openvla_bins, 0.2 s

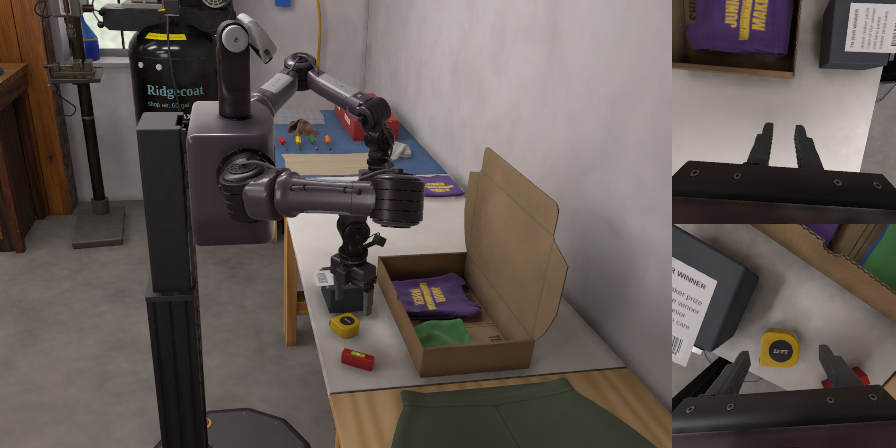R 42 193 1486, 1 88 48, 71 33 -62, 84. L 124 -37 1734, 2 95 31, -99 7 -15, 26. Base. Camera 902, 4 -90 -43

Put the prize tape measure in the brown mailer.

121 134 130 127 147 137 199 126 124 131 128 126 131 60 128 128 128
